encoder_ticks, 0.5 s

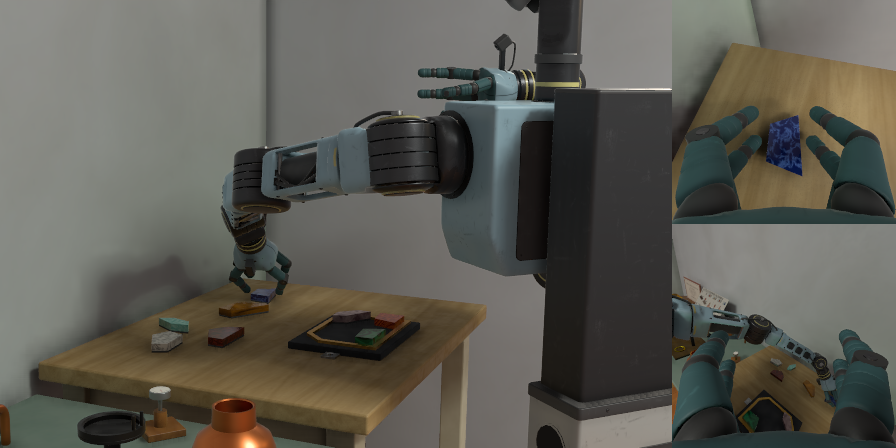R joints 33 -10 -11 143 62 -95 74, 334 32 427, 22 97 -7, 95 -20 23, 112, tips 19 -66 131, 19 66 131, -19 66 131, -19 -66 131. L joints 78 29 -100 47 -64 30 -122, 727 194 36, 57 -40 -72, -57 -82 0, 52, tips 19 34 131, 19 -34 131, -19 -34 131, -19 34 131. Torso joints 712. Base. Camera -1039 833 464, 90 -41 -16, -41 -91 1
2426,1931,1920,3681,2751,965,2889,112,19,-66,131,19,66,131,-19,66,131,-19,-66,131,2935,2377,907,2580,1323,2393,657,52,19,34,131,19,-34,131,-19,-34,131,-19,34,131,712,0,0,2048

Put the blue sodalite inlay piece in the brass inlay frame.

2426,1931,1920,3681,2751,965,2889,112,19,-66,131,19,66,131,-19,66,131,-19,-66,131,2924,2369,915,2564,1328,2392,643,50,19,31,131,19,-32,131,-19,-31,131,-19,31,131,712,0,0,2048
